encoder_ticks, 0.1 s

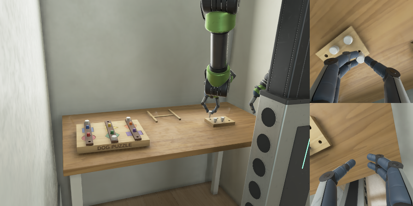R joints 24 -13 116 42 -105 93, 374 -277 103, 0 0 -100, -29 -96 0, 27, tips 0 -22 145, 12 21 146, -12 22 146. L joints -40 19 74 -40 -94 -89, 509 -48 74, 1 0 -100, 60 80 0, 11, tips 0 15 144, 12 -14 146, -12 -13 146. Torso joints 716. Base. Camera -714 706 563, 90 -30 -31, -30 -95 4
2326,1906,3368,2521,853,3104,27,0,-22,145,12,21,146,-12,22,146,1591,2263,2895,1590,975,1031,11,0,15,144,12,-14,146,-12,-13,146,716,0,0,2048

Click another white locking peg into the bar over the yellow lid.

2326,1905,3368,2520,854,3104,27,0,-22,145,12,22,146,-12,22,146,1645,2211,3017,1588,955,945,0,0,0,138,12,-1,141,-12,-1,141,716,0,0,2048
